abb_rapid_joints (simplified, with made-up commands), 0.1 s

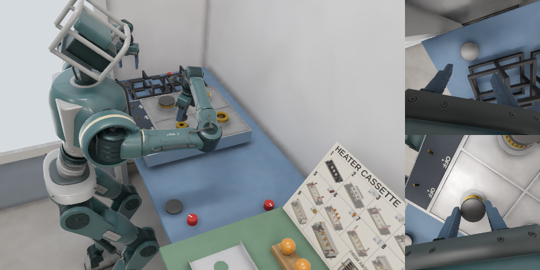R joints 82 9 -75 91 -87 96 -52, 393 57 165, -16 15 -98, 71 70 -1, 47. L joints 119 100 -113 89 -94 95 -130, 313 606 129, 0 -2 -100, 87 -50 1, 74. Torso joints 341. Base. Camera -85 -1105 1066, 35 70 -62, 91 -41 6
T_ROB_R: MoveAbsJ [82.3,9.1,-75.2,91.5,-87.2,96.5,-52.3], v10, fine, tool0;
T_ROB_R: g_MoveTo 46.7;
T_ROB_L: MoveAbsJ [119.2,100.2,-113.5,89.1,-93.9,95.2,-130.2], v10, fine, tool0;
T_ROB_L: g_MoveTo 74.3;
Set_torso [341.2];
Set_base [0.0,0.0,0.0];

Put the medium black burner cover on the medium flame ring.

T_ROB_R: MoveAbsJ [82.2,9.2,-75.1,91.6,-87.2,96.5,-52.3], v10, fine, tool0;
T_ROB_R: g_MoveTo 36.2;
T_ROB_L: MoveAbsJ [114.7,99.9,-118.2,87.0,-93.4,86.0,-131.9], v300, fine, tool0;
